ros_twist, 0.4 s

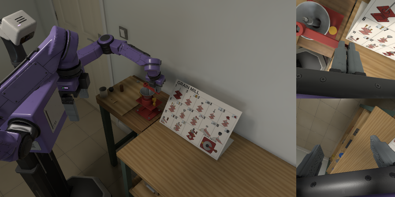R 354 -233 601, 0 0 -100, 0 100 0, 94. L 586 280 267, 14 29 -95, 90 -43 0, 7. Base. Camera 606 -742 1085, -6 75 -66, 100 7 -1

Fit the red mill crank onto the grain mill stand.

right_twist: {linear: {x: 0.000, y: 0.000, z: 0.000}, angular: {x: 0.00, y: 0.00, z: 0.00}}
right_gripper: {position: 0.094}
left_twist: {linear: {x: 0.019, y: 0.032, z: -0.038}, angular: {x: 0.01, y: 0.02, z: 0.02}}
left_gripper: {position: 0.000}
cmd_vel: {linear: {x: 0.000, y: 0.000}, angular: {z: 0.000}}
